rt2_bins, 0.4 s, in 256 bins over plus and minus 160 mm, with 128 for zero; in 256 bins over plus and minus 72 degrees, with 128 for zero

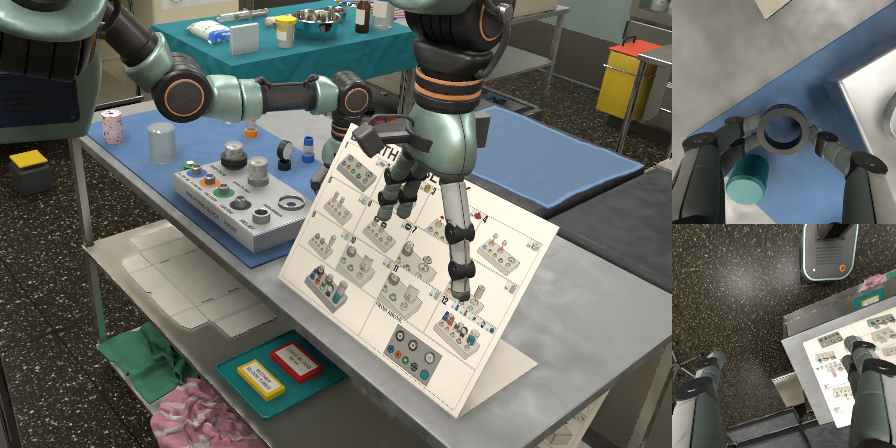R 410 -385 364, 0 0 -100, 0 100 0, 126, tips 0 -75 146, 12 74 147, -12 74 147. L 585 264 34, 0 0 -100, -97 25 0, 48, tips 0 33 145, 12 -32 147, -12 -32 147. Base. Camera 99 -913 736, 32 80 -51, 94 -34 6

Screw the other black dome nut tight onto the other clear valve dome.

0 128 128 128 128 128 128 0 128 128 128 128 128 128 128 128 128 125 138 174 128 128 191 189 128 127 128 128 130 128 128 129 128 128 128 128
